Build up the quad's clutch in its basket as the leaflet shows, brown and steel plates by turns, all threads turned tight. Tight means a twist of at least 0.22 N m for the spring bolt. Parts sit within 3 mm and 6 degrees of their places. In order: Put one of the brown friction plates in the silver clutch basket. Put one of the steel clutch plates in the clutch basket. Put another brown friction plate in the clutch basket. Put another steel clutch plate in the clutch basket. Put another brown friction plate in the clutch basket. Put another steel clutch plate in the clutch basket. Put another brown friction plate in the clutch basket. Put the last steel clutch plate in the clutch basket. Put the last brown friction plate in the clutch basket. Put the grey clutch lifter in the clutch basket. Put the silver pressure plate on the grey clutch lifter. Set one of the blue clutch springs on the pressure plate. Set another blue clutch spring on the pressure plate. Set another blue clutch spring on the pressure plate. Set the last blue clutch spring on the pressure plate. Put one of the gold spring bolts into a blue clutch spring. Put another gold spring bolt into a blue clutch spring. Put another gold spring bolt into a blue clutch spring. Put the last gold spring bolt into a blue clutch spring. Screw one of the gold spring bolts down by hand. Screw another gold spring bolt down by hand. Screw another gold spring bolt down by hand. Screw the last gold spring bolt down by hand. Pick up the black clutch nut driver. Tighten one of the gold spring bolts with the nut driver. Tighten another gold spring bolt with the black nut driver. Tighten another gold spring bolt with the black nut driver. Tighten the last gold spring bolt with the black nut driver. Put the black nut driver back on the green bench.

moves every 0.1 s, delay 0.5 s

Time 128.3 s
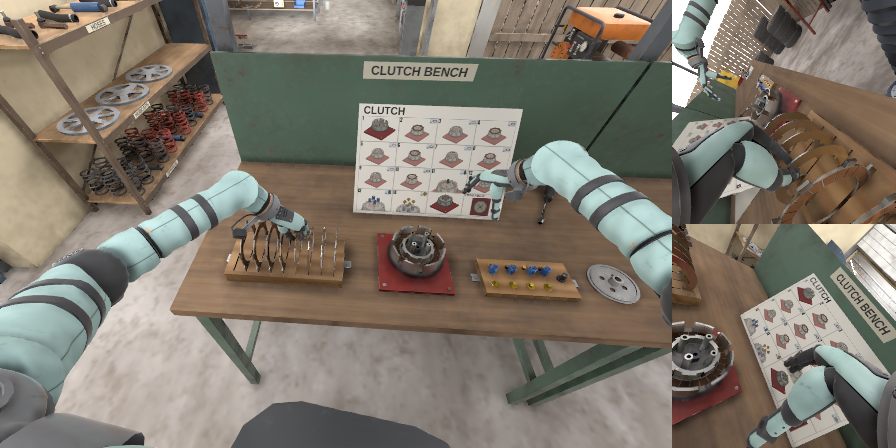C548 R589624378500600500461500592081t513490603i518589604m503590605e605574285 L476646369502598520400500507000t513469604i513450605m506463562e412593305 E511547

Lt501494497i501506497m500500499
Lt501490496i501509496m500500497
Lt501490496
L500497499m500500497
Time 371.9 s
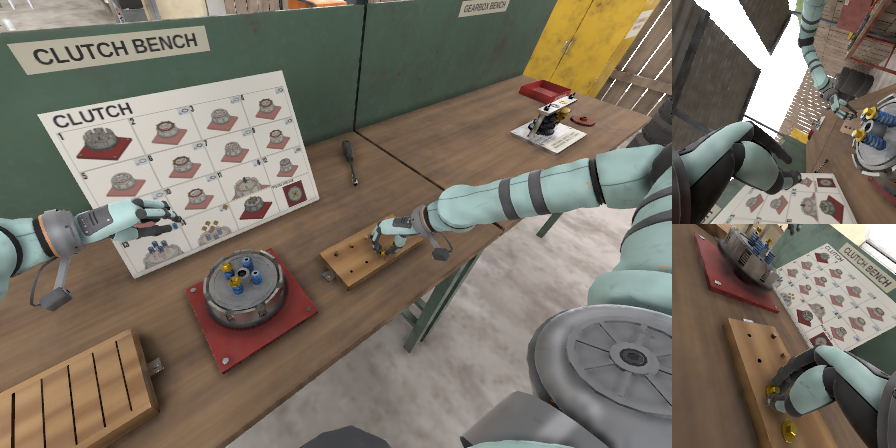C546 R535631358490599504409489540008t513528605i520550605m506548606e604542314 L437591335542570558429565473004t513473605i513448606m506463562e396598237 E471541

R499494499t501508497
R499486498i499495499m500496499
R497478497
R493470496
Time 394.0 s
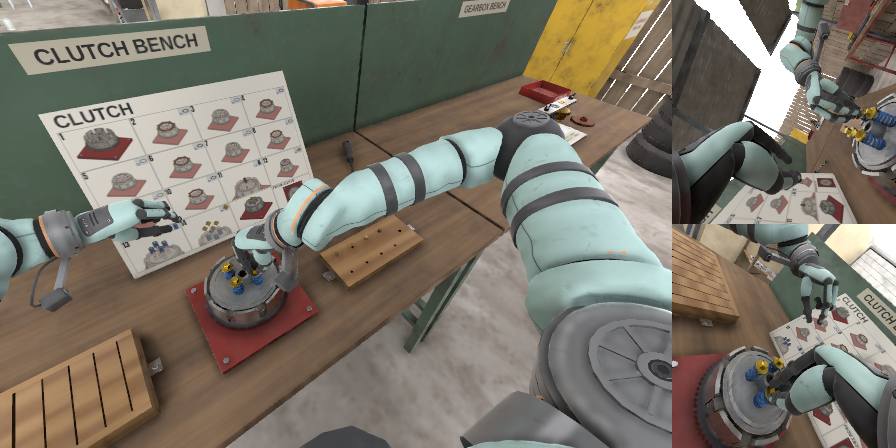C546 R471607326490599504409490540001t512530604i520545606m505544605e566550335 L437591335542570558429565474004t513473605i513448606m506463562e397598237 E471541

R500500499500538500500e455494500
R499500499500538500500t503508498m500495498
R499500499501536499500
R500500499501526499500
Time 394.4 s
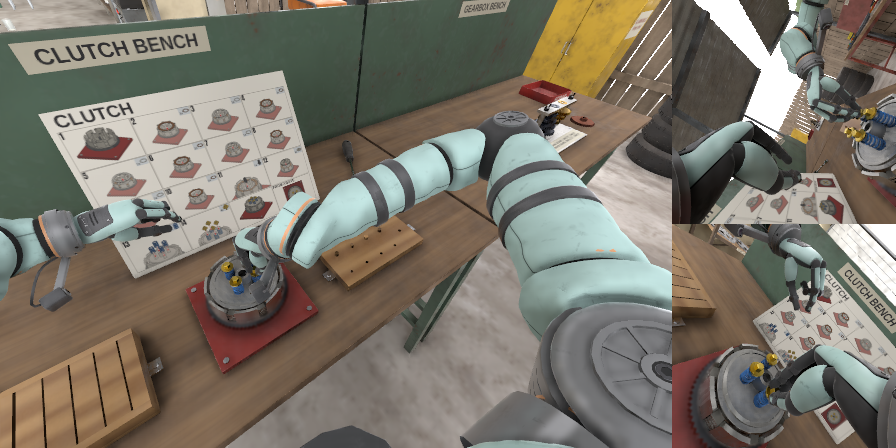C546 R471607326492599507427490568001t511531604i520544606m505544605e561551337 L437591335542570558429565474004t513473605i513448606m506463562e397598237 E471541

R498502493499515499500e466461487
R498503494499510499500e453417467 Le500500500
R500503495499510499500e440401439
R500501500500510500500e451429438
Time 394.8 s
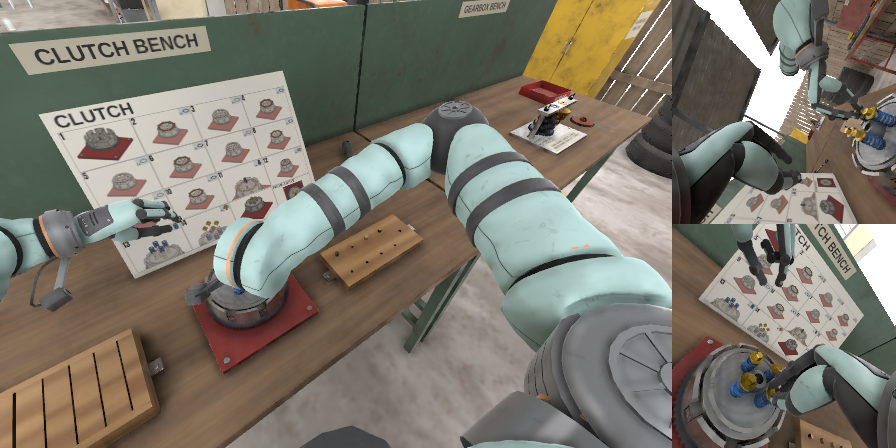C546 R471607326497600509476490597001t511530604i520544606m505544605e542548337 L437591335542570558429565474004t513473605i513448606m506463562e397598237 E471541

R500500501
R501500501e492494490
Re496498496
Rt502507497i499495498m500495498
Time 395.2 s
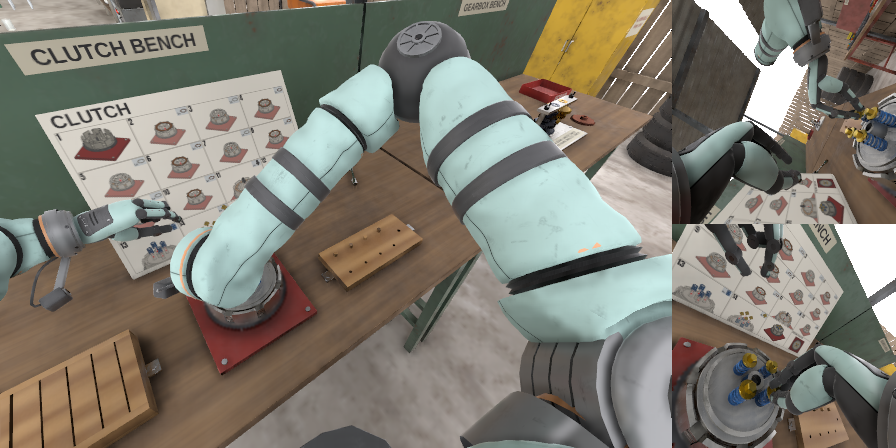C546 R469607325500600510499490599001t511532604i520544606m505546605e524527328 L436591335542570558429565473004t513473605i513448606m506463562e395598237 E471541

R500500499501500500500
hold
hold
Rt501504499i499498499m500498499 L499495497497498501500
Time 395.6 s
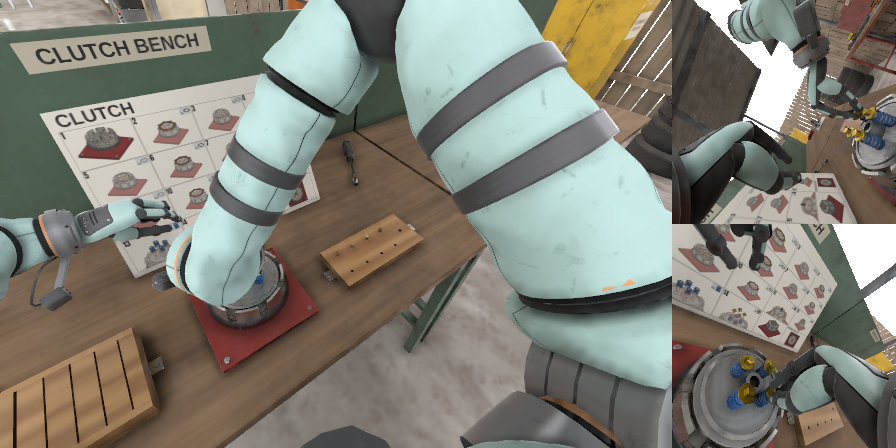C545 R471607326501600510506490599001t512531604i520544606m505545605e513508313 L437591335542569558429565474004t513473605i513448606m506463562e397598238 E471541

R500499499t500500501i500501500m500500501 L497491495493495502500
R500493499t500499500m500501500 L495490492491492503500
R500488499499498500500 L493489490489490503500
R499490499499488500500t500499499i500501500m500501499 L492490487487490504500
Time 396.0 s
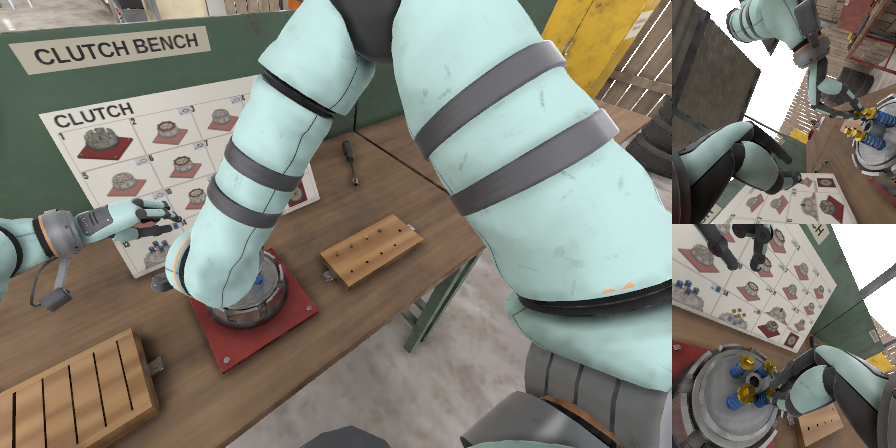C546 R471607326501599511506489599001t511531604i521543605m505545605e512508312 L437591335542570558429565474004t513473605i513448606m506463562e397598237 E471541

R497495500499475500500t501495500i500508500m500507500 L491492485487491504500
R495498501497462500500t501494500i500510500m500508500 L490493485487490504500
R494500502496452499500t501496501 L489494485487490504500
R494500502497448499500 L488495483487490504500
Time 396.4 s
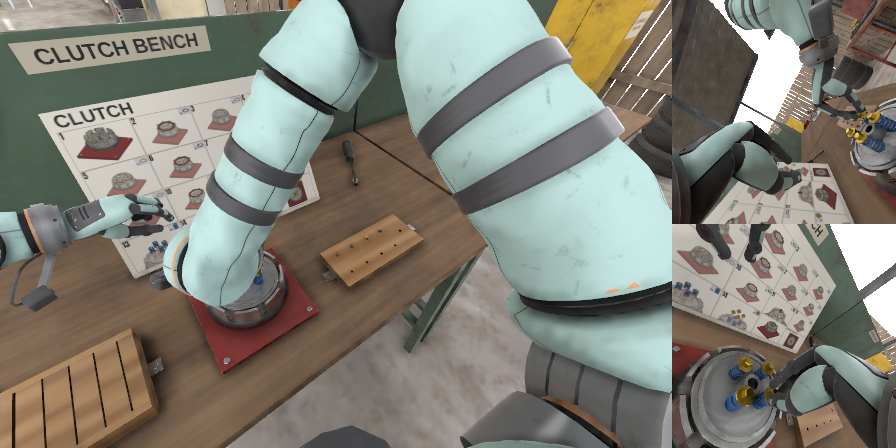C546 R471605326501599511505489599003t511529604i521544605m505546606e513507311 L435588332534577554430559460004t513473605i513448606m506463562e392594235 E471541

R493499502497447499500i499502500e544512518 L487495482487490504500
R492499501498446498500e524501505 L486496481487490504500
R491499500498446498500e496487491 L484497480487490503500
R489499500499447499500e467477478 L483497479487490503500
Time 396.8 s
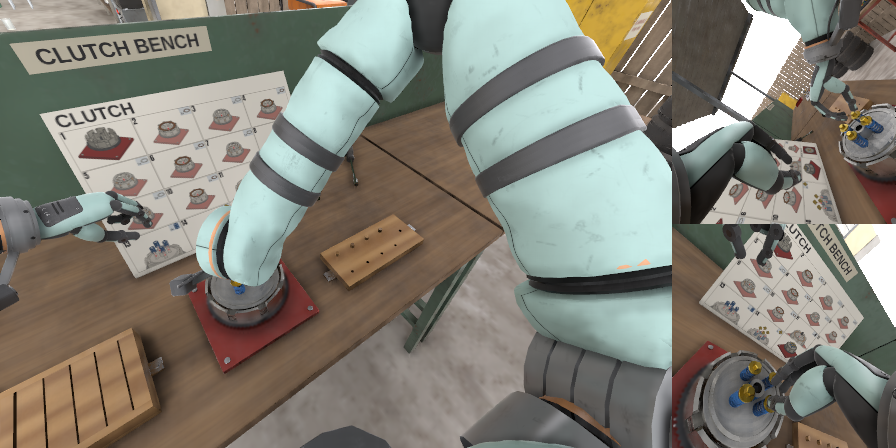C545 R468604326498600507461493592014t512525604i521551605m505552605e524507319 L429586326522588542435545439004t513473605i513448606m506463562e384583231 E471541

R488497501500447500500e455484477 L483498478487491504500
R489495502500447501500e465504491 L483497478488491504500
R494499500499447498500e481524509 L484498479489492503500
R496500500500448499500e489537519 L488498483491494503500
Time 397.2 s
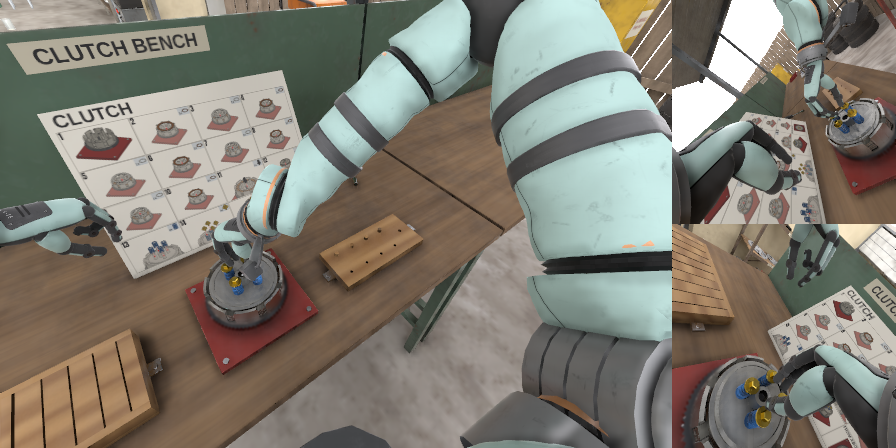C546 R464605326499600501407499535017t512524605i520554605m505554605e540511325 L422585317511596526444527422004t513473605i513448606m506463562e377572225 E471541

R498500501500448500500e490542519 L491498488493495502500
R500500501500448500500 L496499493496497501500
R501499501500449499500 L499498497
R501499498500458499500e473526497
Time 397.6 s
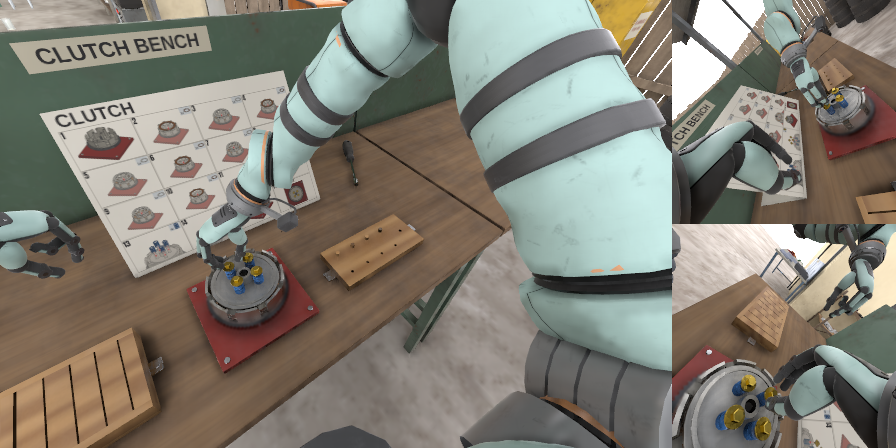C545 R460604327499600500410499456017t512524605i520554605m505554605e527506319 L414584308503600509455509411004t513473605i513448606m506463562e375562220 E471541

R501499497500469500500
R502502499500483500500
R502504499
R503506499
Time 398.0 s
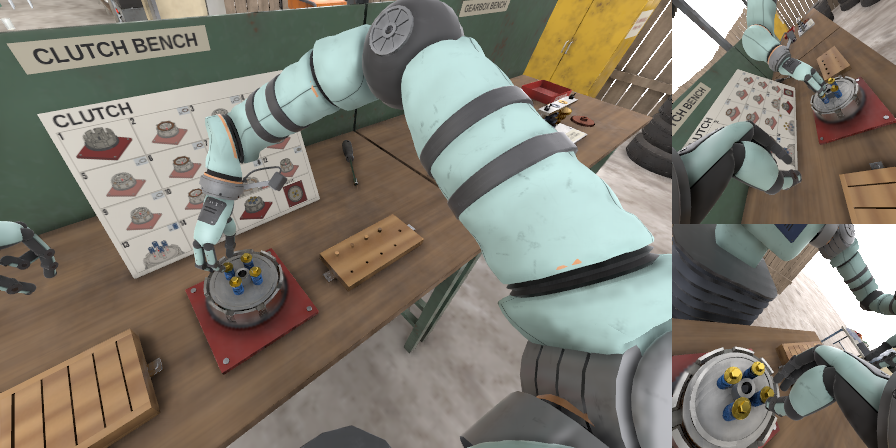C546 R458604328499600500470500405017t512524605i520554605m505554605e520522325 L410584303501600500461501408004t513473605i513448606m506463562e373557215 E471541

R502506499
R501503499
L501499499
hold
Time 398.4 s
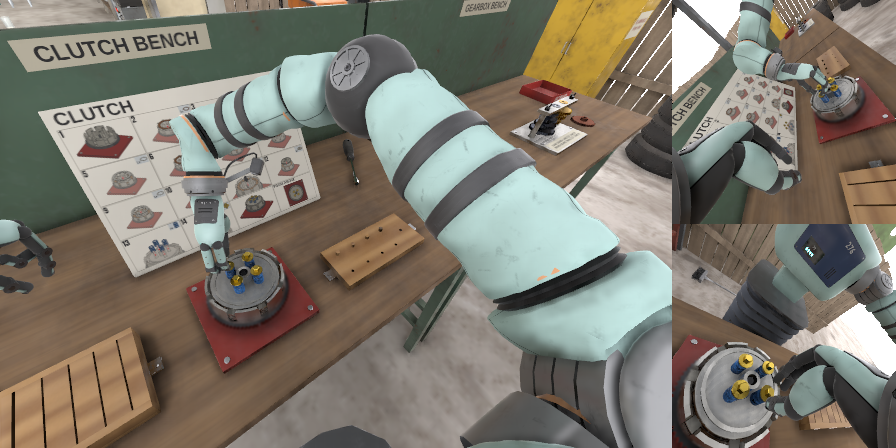C546 R458605328500600500508500400017t512524605i520554605m505554605e513529323 L410584303501600500460501408004t513473605i513448606m506463562e374557216 E471541

hold
hold
hold
R503499500 L502498500
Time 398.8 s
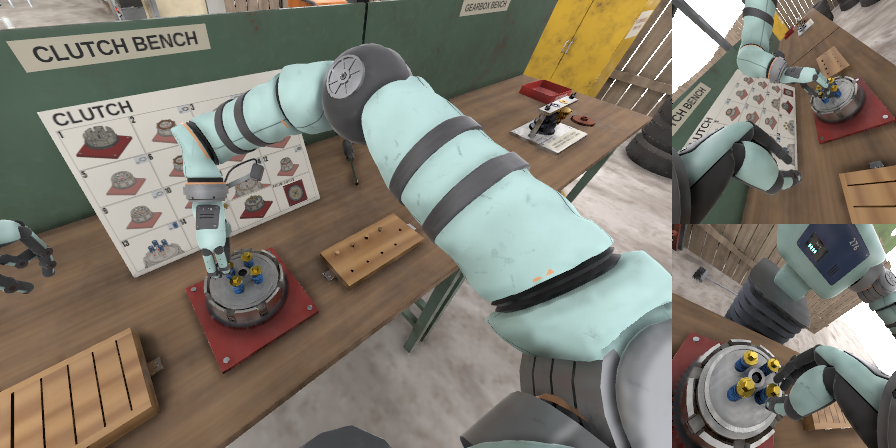C546 R458607327500600500508500400017t512524605i520554605m505554605e512531323 L410584303501600500460501408004t513473605i513448606m506463562e373557216 E471541

L502498501
hold
L502499500
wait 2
Rt500507500i500495500m500495500
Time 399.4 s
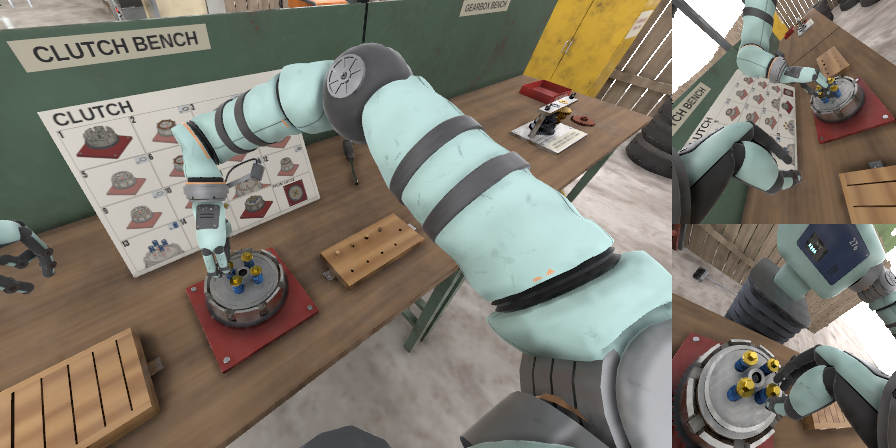C546 R458607328500600500508500400017t512524605i520554605m505554605e512531323 L411584303501600500460501408004t513473605i513448606m506463562e373557216 E471541

hold
Rt500507500i500495500m500495500
Rt501505498i500499499m500498499
Rt501509497i500497499m500497498
hold
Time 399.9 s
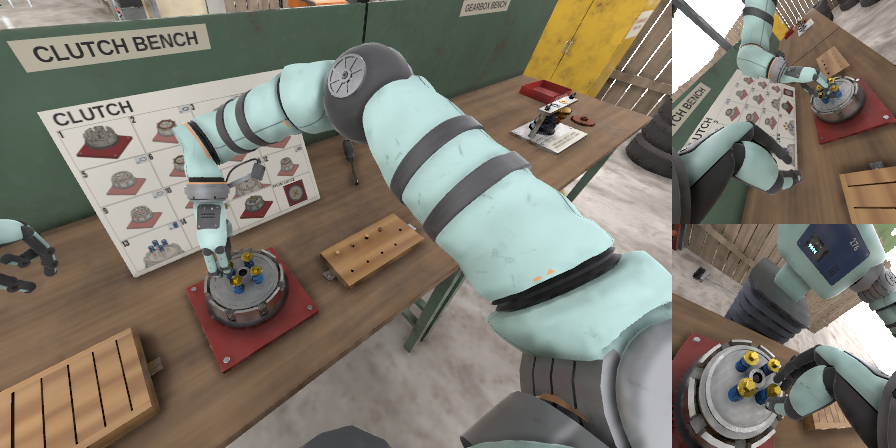C546 R458607328500600500508500400017t512524605i520554605m505554605e512531323 L411584303501600500460501408004t513473605i513448606m506463562e373557216 E471541

R502499499500506500500t501508498i500496500m500494498
R502499499500518500500t501509497i499496499m500493497
R502499499500533500500
R502500499500546500500t502511497i499496499m499492497
R502499499500552501500t502512496i499496498
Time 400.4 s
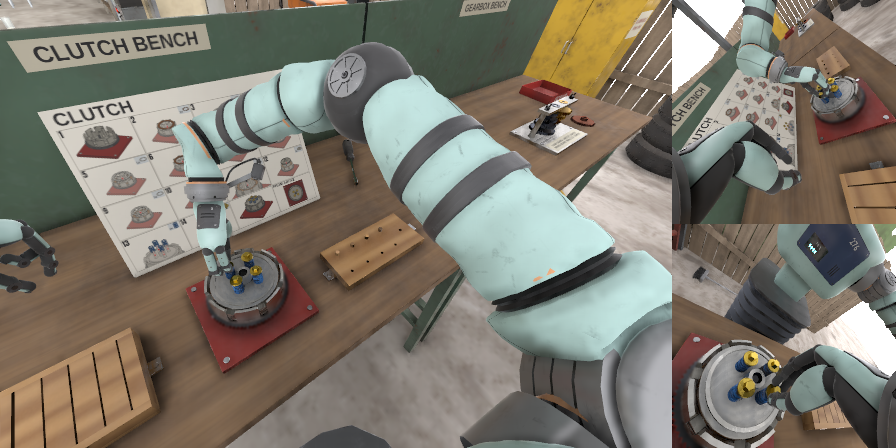C546 R458607328500600500508500400008t512530605i520550605m505551606e512531323 L411584303501600500460501408004t513473605i513448606m506463562e373557216 E471541

R502499499500554501500t502514495i499495498m499492496
R501500499500555500500
R501499499499555500500t503516495i499494498m500491496
R501499499499555500500
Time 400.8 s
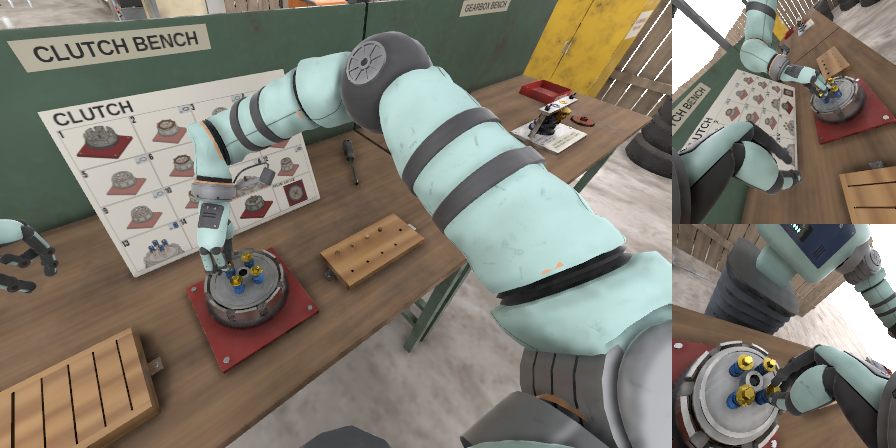C546 R458607328500600500480500402006t512530604i520548605m506551606e518528326 L411584303501600500460501408004t513473605i513448606m506463562e374557216 E471541

R500499498500554500500t504518494i498493498m500490495
R500499498500554500500
R501499498500555500500t505520492i498492497m499489494
R500499499500555500500e464488472
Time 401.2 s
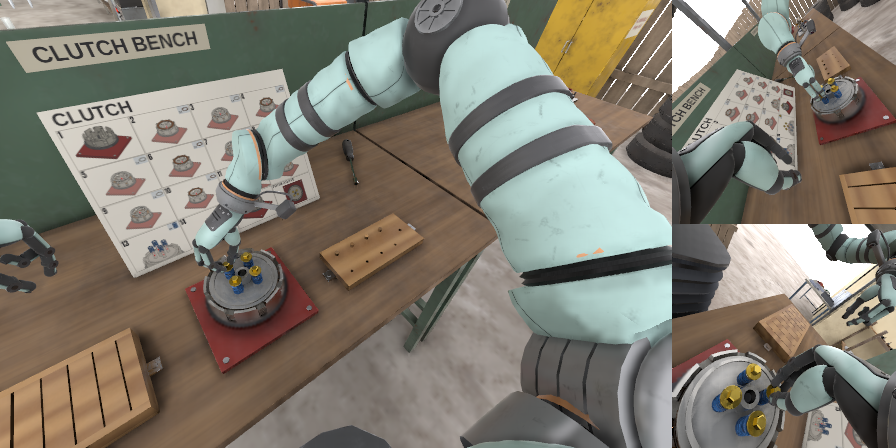C546 R458607328500600501415500447006t512530604i520548605m505550606e531517327 L411584303501600500460501408004t513473605i513448606m506463562e373557216 E471541

R500499500500555500500e470499481
R500499500500554500500e475509490
R500499500500554499500e479516497
R501499499500549499500t502510497i499496499m500494498e477515494
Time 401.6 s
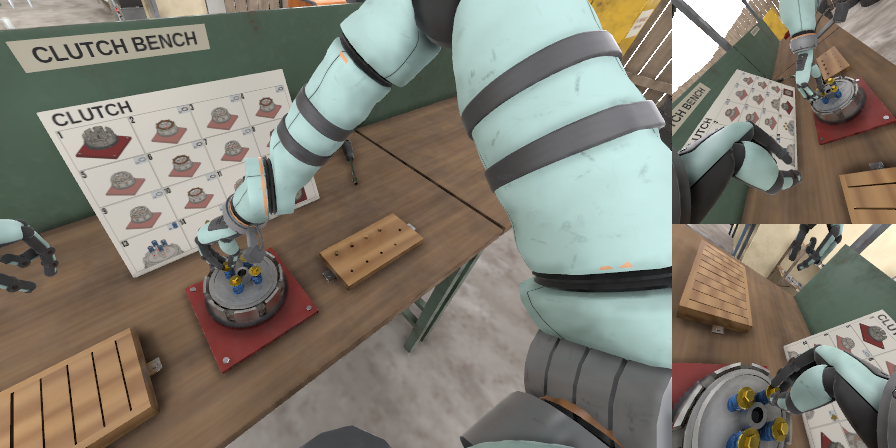C546 R458607328500600500404500527005t511531605i520548605m505550606e525505317 L411584303501600500460500408004t513473605i513448606m506463562e373557216 E471541

R501499499500539500500t499500500i500499500m501500500
R500500499500518500500t500499500i500501500m500501500
R501500499500492500500t500498500i500502500m500502500
R501500500500470500500t501498500i500503500m500503500
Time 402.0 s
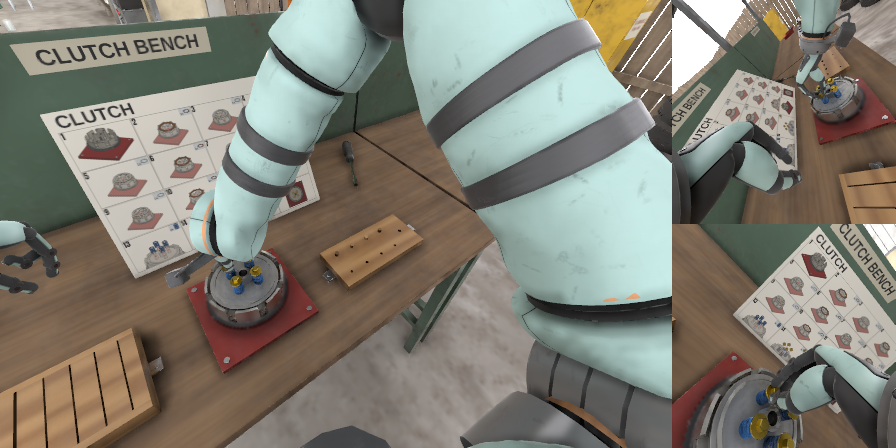C545 R458608329499600500456500590005t511531605i520548605m504550606e513504310 L410585304501600500460501408004t513473605i513448606m506463562e373557217 E471541

R501500500500455500500t500497500i500503500m500503500 L502498500
R502499500499448501500t501494500i500505500m500504499
R502499500499445501500m501502499
R502499500500445501500t501495499i500502500e542511526
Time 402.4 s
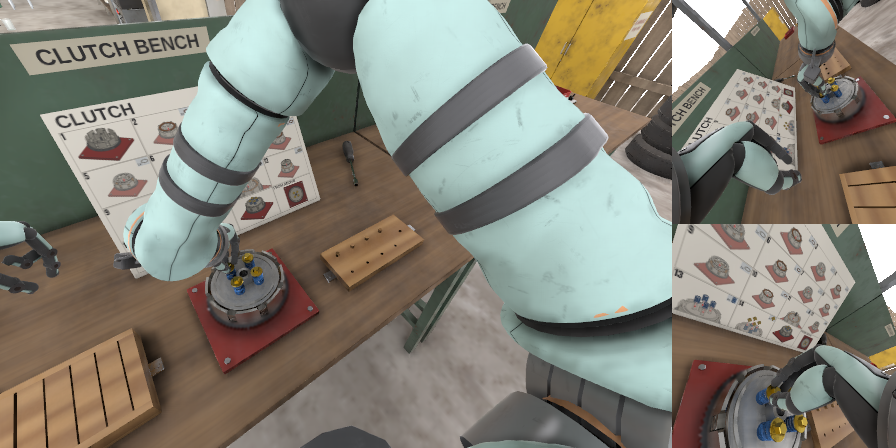C545 R458608328500600500509500600007t511530605i520548605m505551607e506508306 L411585304501600500460501408004t513473605i513448606m506463562e374557217 E471541

R501499499500445501500t501499500m501500500
R501499499500445500500t501501500
R500498500500445501500m500499500
R500497499500445501500e480499492
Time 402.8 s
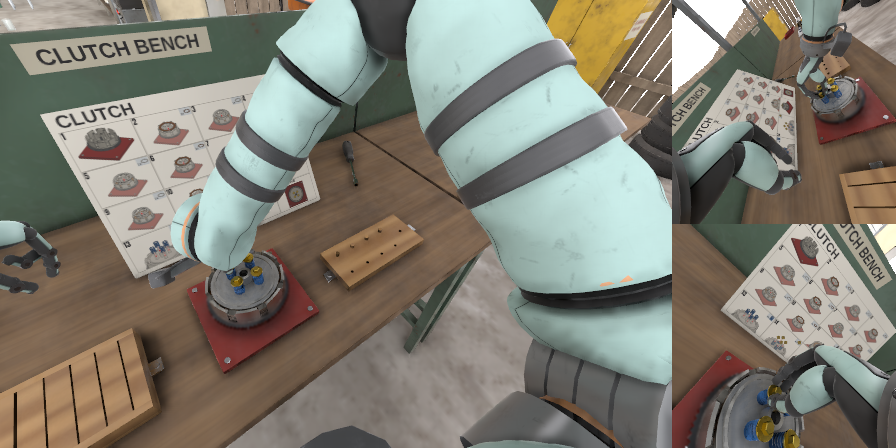C545 R458608328501600500451500587014t511527605i520552605m504554606e519508317 L411585303501600500460501408004t513473605i513448606m506463562e374557217 E471541

R500498499500445500500e485514503
R502499500499445500500t500505500i500496500m500494500e492528513
R503499501499446500500e494537517
R503500501500446499500t500505500i500495500m500494500e487540513
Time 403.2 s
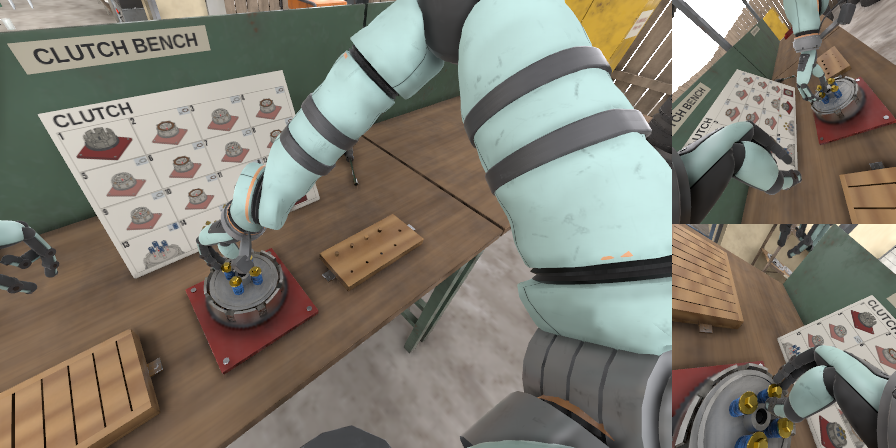C546 R458608328501600500402501521019t513523605i520554605m505555606e530510322 L410584303501600500460501408004t513473605i513448606m506463562e373557216 E471541

R502500501501446499500t499500500i500495500m500494500
R501500500500452500500i500495500m500498499
R501500499500461500500i500495500
R501500500500482500500i500495500
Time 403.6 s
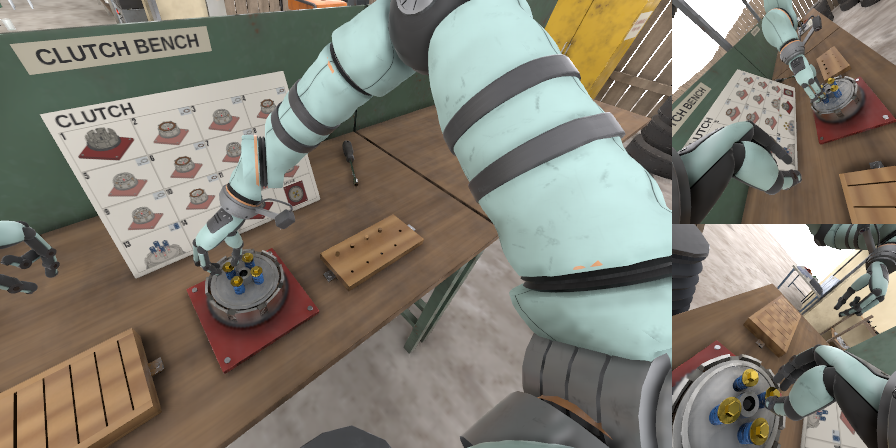C545 R458608328499600500419499441016t513525605i520553605m505553606e525514323 L411584303501600501460501408004t513473605i513448606m506463562e374557217 E471541

R502500500500508500500t500506499i499498499m500494498
R502501501500530500500t501510497i499497498m500493497
R502501501501545501500t501511497i499497498m499492497e528482508
R501500500501553501500t502511497
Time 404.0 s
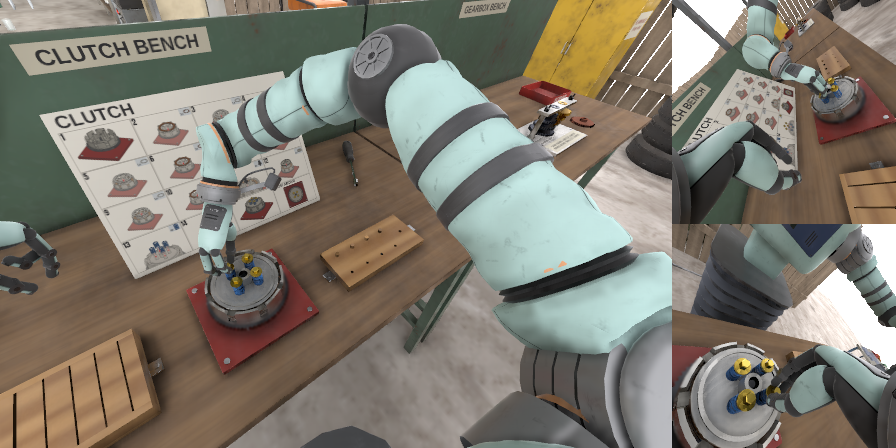C545 R458608328500600500485500401009t513527605i520548605m505550607e516528325 L411585303501600500460501408004t513473605i513448606m506463562e374557216 E471541

R501500500500555500500i499495498
R501500500499556500500t502510497
R501500500499556500500t502511497
R501500500500555501500t502512496i498494498m500491496
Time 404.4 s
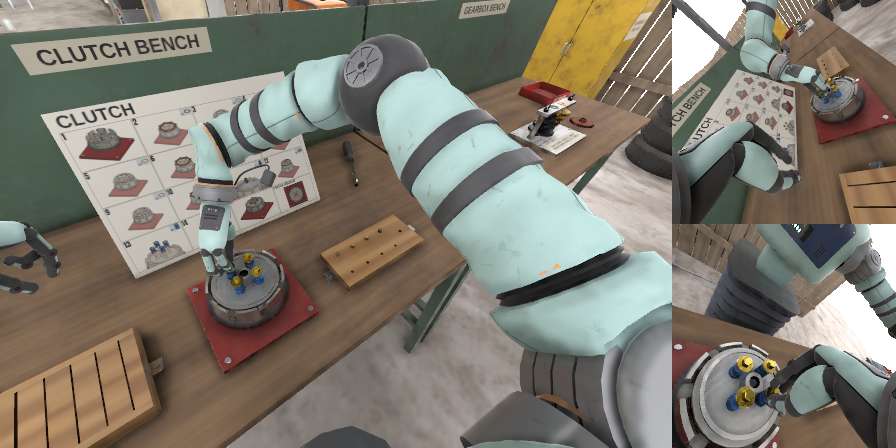C545 R458608328501600500481500402007t512528605i520546606m506550606e517528326 L411585303501600500460501408004t513473605i513448606m506463562e374557217 E471541

R501500499500555500500
R501500499500556500500t501514495i498493497
R501500499500556500500t502516495i498492497m500489495e473485478
R501499500500555500500e473494482
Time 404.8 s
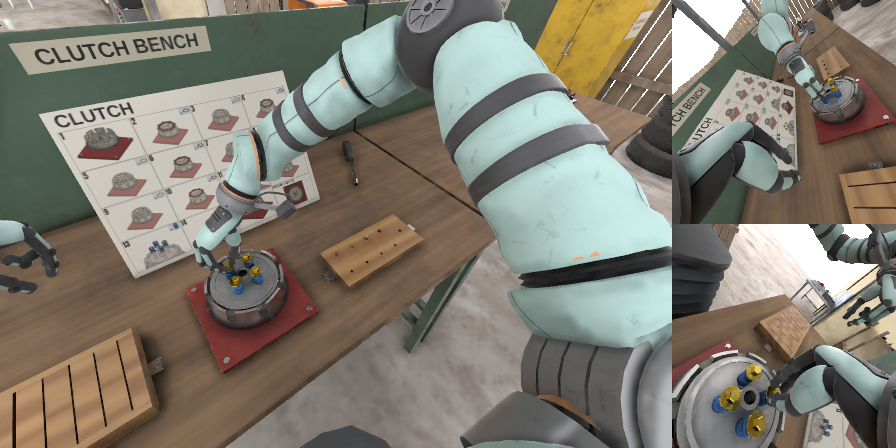C546 R458608328500600500416500446006t512529605i520546605m505549606e529517326 L410584303501600500460501408004t513473605i513448606m506463562e373557216 E471541

R501499500500555500500t503518494i498492497e476504490
R502499499500555500500t503519492m499489494e477511495
R502500499499555499500e470510487
R502500498499550499500t502510497i499496498m500494497
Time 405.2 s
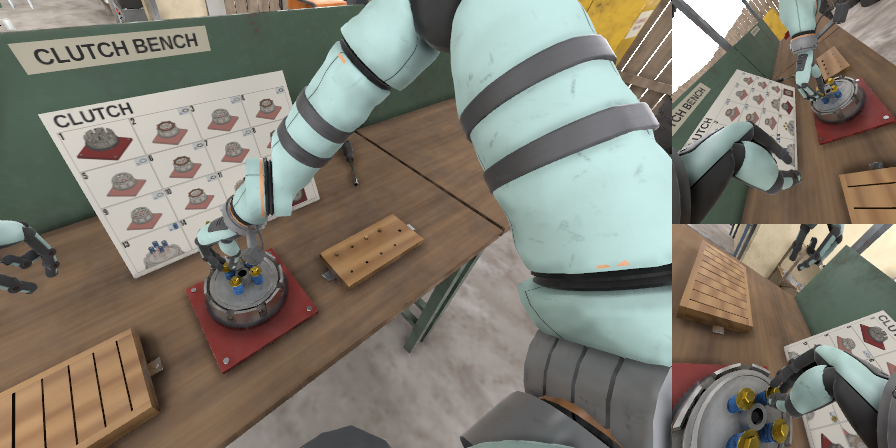C546 R457608328500600500404500527006t512529604i520546605m505549606e526506319 L410584303501600500460501408004t513473605i513448606m506463562e373557216 E471541

R502499498500540500500t500500501i500499500m501500500
R501500498501526500500t500498501i500501500m501501501
R501500498500512500500t500498500m500502500
Rt500497500i500503500m500502500
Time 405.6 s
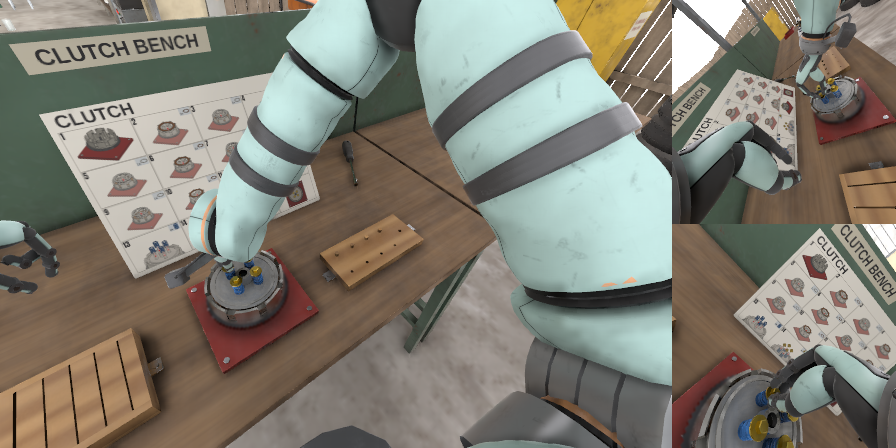C545 R458608329499600500455499589006t511529605i520545605m505549607e516507314 L410585303501600500460501408004t513473605i513448606m506463562e373557217 E471541

R502500499t500497500i500503500m500503500
Rt501495500i500508500m500506499
R502499499500496500500t501498500i500509500
R502499499500485500500t501500500i500506500m500502499
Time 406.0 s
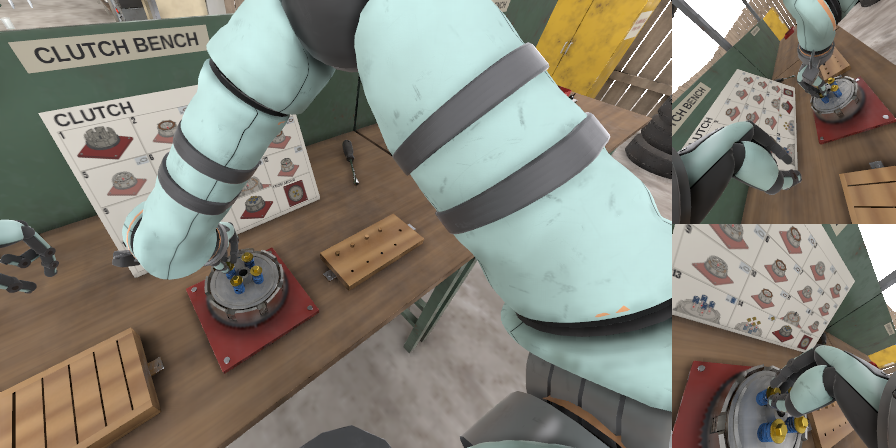C546 R458607328500600500512500599008t511528605i521546605m505550607e505508305 L411584303501600500460501408004t513473605i513448606m506463562e374557216 E471541

R502499500500472500500i500501500m500499500
R503499500500459500500t501501500
R502498500500450500500
R502498500500446501500
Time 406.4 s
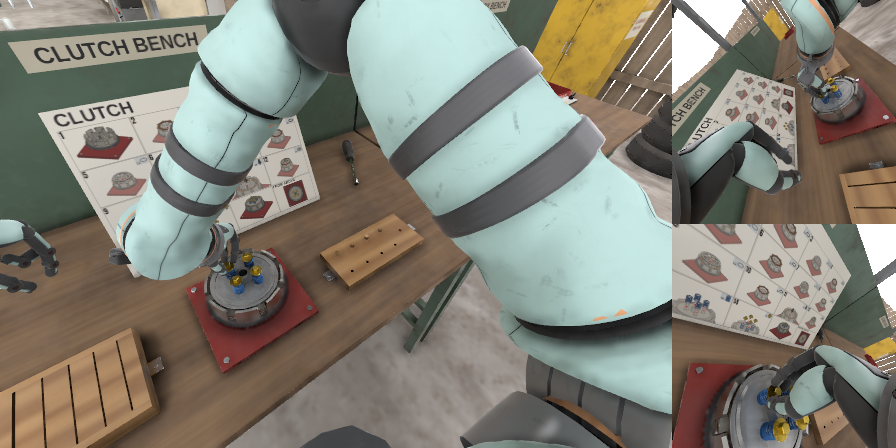C546 R458608328500600500515500599014t511524605i520550605m505554606e504508305 L411584303501600500460501408004t513473605i513448606m506463562e373557216 E471541

R502499500500446501500
R501499500500446500500e532506517
R501499499500445500500
R501498499499445501500
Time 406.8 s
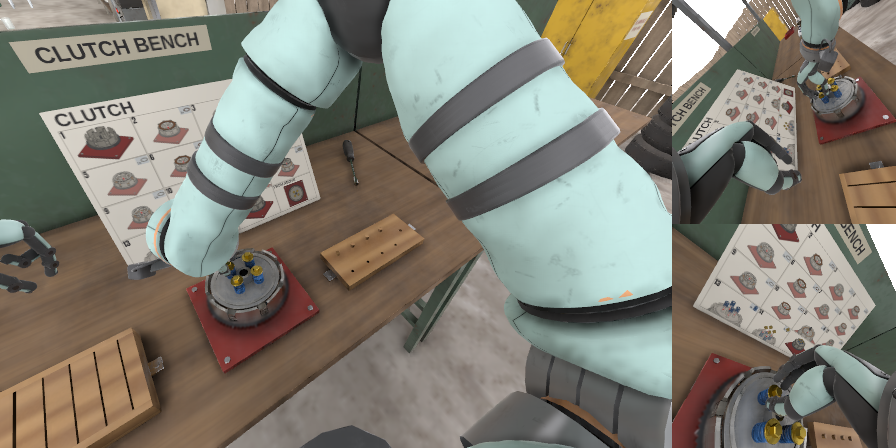C546 R458608328500600500475500597018t512524605i520555605m505555606e513507312 L411584303501600501460501408004t513473605i513448606m506463562e374557217 E471541

R500498500499446501500e479496490
R499497500500446501500e482508498
R501499500500446500500t500502499i500496500m500495499e489524510
R503500501500446499500i500495500m500494499e494534516
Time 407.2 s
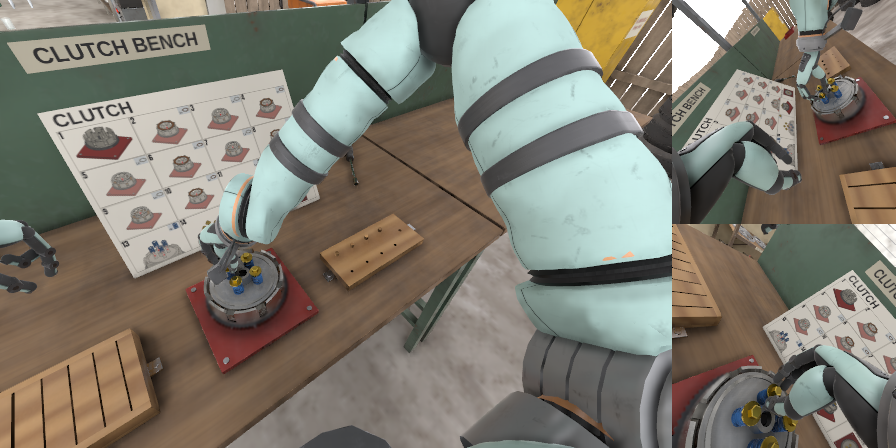C546 R458608328501600500412501547017t513524605i520554605m505555606e530511323 L410584303501600500460501408004t513473605i513448606m506463562e373557216 E471541

R503499501500446499500t500501500i500495500e490541516
R502499501500446500500t500499500i500495500m500495500
R501499501500450500500i500495500m501500500
R501499499500459499500i499494500
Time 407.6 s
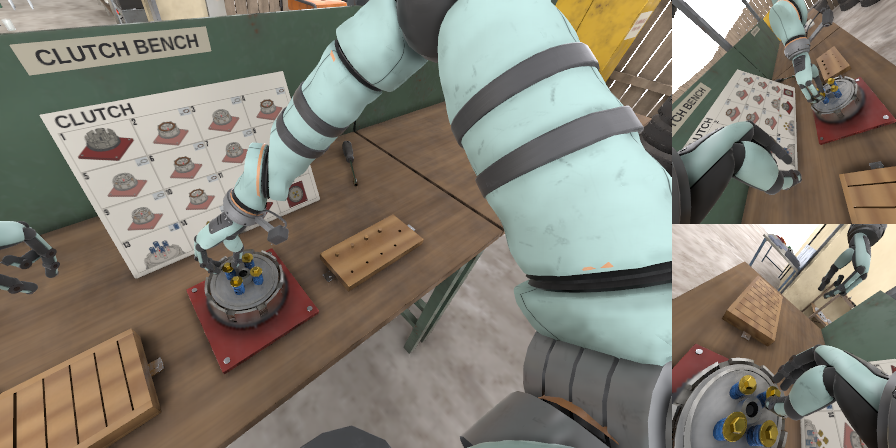C545 R457608328499600500406499465017t513524605i520554605m505555606e525510321 L410585303501600501460501408004t513473605i513448606m506463562e373557217 E471541

R501500499500474500500i499494500m500500499
R502500500500500500500t500506499i499497499m500495499e500508503
R502501501501524500500t501513497i498495497m499492498
R502501501501542500500t502519493i498492495m499489495
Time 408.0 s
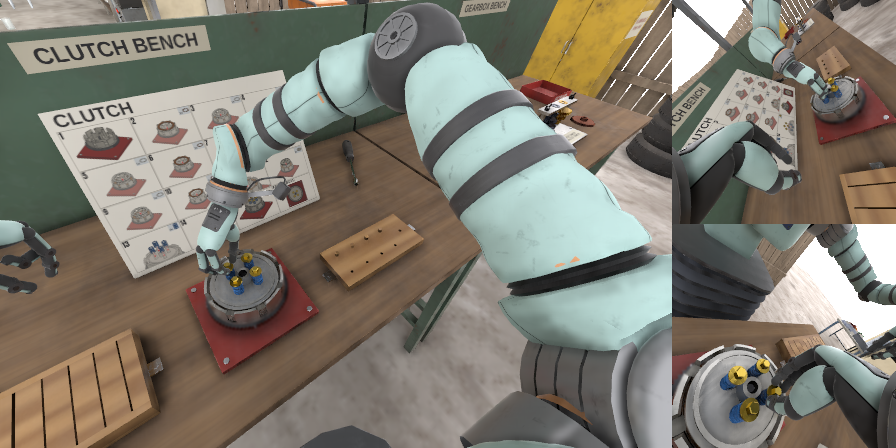C546 R458608328500600500463500407012t513525604i521549606m505551606e520525326 L410584303501600500460501408004t513473605i513448606m506463562e373557216 E471541

R501500501500552501500t502516494
R500500501500555501500t502517494i498490496m499488495
R501499500500555500500t502516494
R501499500500556500500m500488495
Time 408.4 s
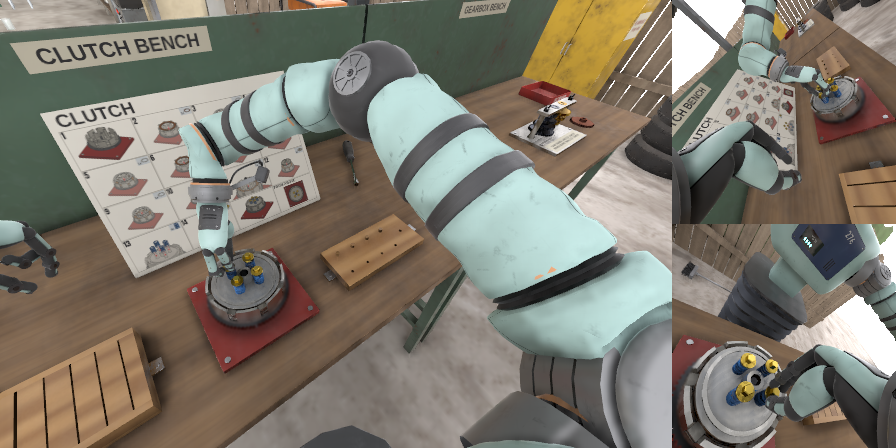C545 R458608328500600500498500400009t513525604i520545606m505550605e515530325 L411585303501600501460501408004t513473605i513448606m506463562e374557217 E471541

R501500500500556500500t502516494
R501499500499556500500
R501500499499556500500
R502500499500556500500e467479470
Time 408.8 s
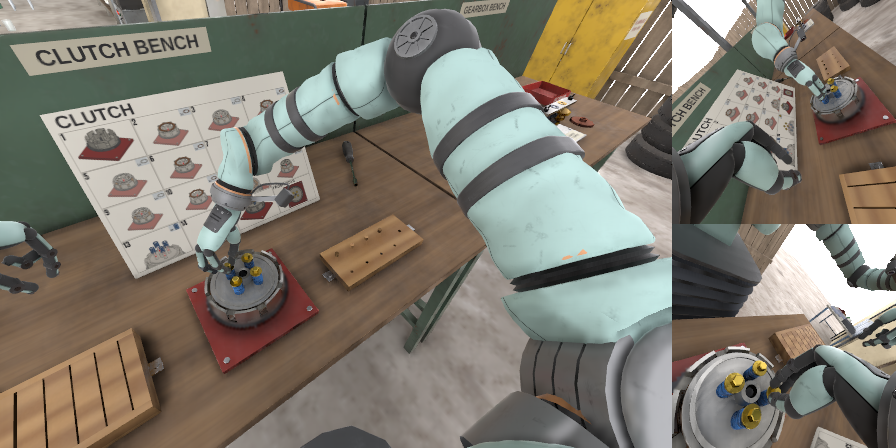C545 R458608328500600500433500426005t513530603i521545605m505550606e528523329 L410585303501600500460501408004t513473605i513448606m506463562e373557217 E471541

R502499499501555500500e465486470
R501499500500555499500e468495477
R502499500500556499500e473505487
R502499499500556500500e477513494
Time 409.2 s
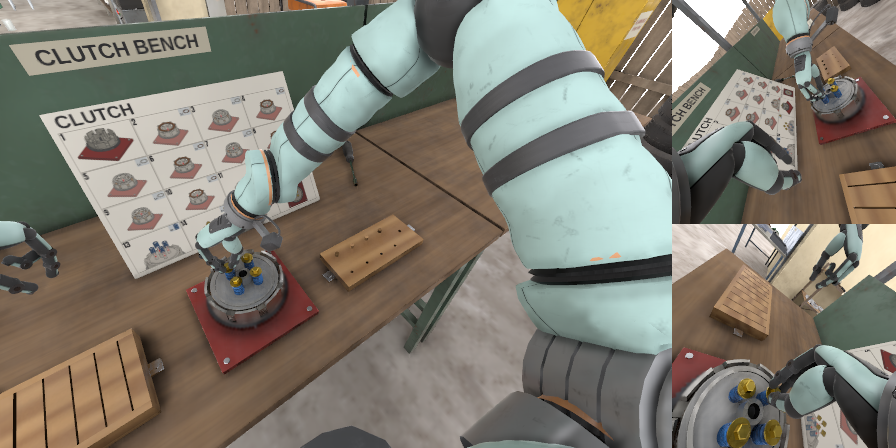C545 R457608328500600499400500500004t513529604i521544606m505549606e529510322 L410585303501600500460501408004t513473605i513448606m506463562e373557216 E471541

R503500499500552500500t502512496i498495498m500493496e474512489
R502500498500543499500t500503499i499499499m500498499
R502499498500527499500t500499500i500501500m500501500
R502499498500501500500t500498500i500501500m500501500
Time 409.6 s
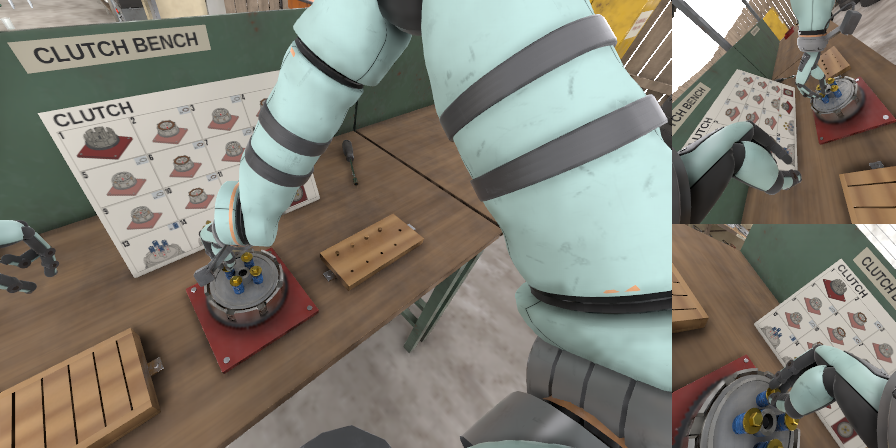C546 R458608328499600500432500574004t512529604i521543605m505549606e516503311 L410584303501600500460501408004t513473605i513448606m506463562e373557216 E471541

R503500499500477500500t501497500i500502500m500501500
R503500499499460500500t500497500i500503500m500502500e536506535
R502500499499450500500t500495500i501508499m500505499
R503500500500446501500t500498501i501510500
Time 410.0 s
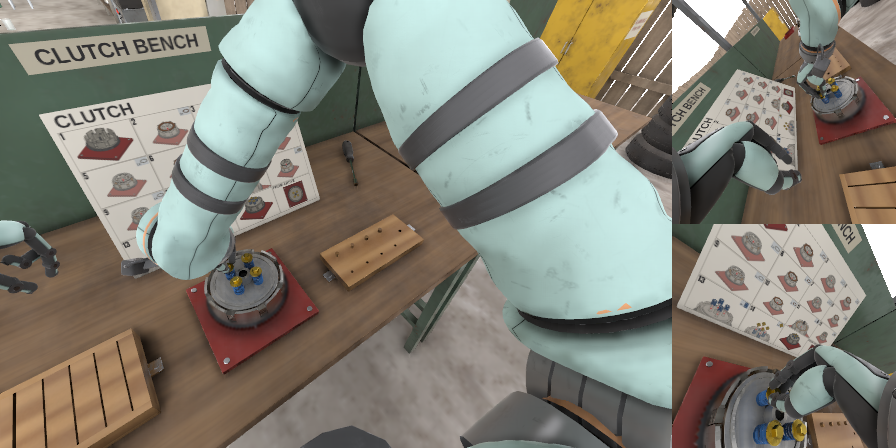C545 R458608328500600500501500600005t512529604i521544605m505549606e505507305 L410585303501600500460501408004t513473605i513448606m506463562e373557216 E471541

R503499500500446501500i499510500
R503498500500446500500t501501500i498504500m500500499
R502499499500446500500i499499500m500499500
R501499499500446501500
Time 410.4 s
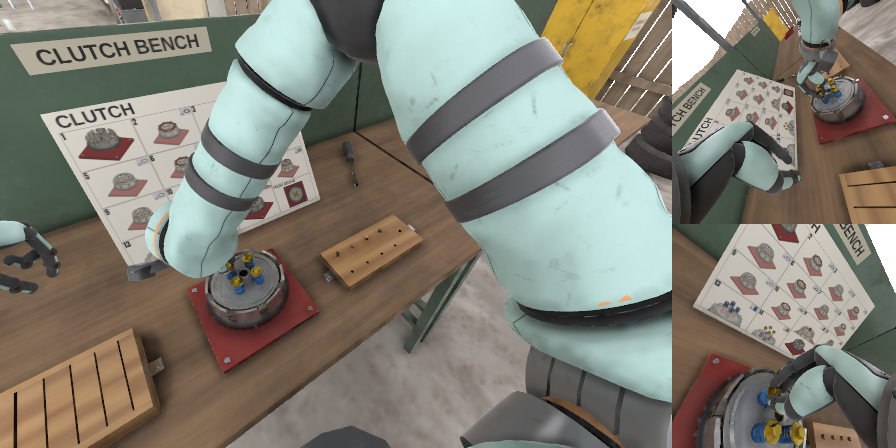C545 R458608328501600500474500597010t512526604i521546605m505552607e512507312 L411585303501600501460501408004t513473605i513448606m506463562e374557217 E471541

R500498500500446501500e475492486
R501497500499445501500e480506496
R503499499499445499500t500499500i500497500m500496500e488523509
R503500500500446499500i499495500m500495500e494534516
